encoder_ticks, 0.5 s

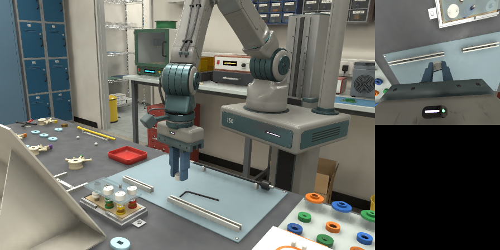R joints -4 44 19 102 -23 38 26, 550 166 78, 0 0 -100, 19 -98 0, 21. Torso joints 545. Camera 922 724 385, -56 -79 -27, -82 57 2
1999,2550,2269,3212,1792,2475,2342,21,545

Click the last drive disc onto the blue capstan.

2064,2658,2288,2955,1791,2626,2165,0,545
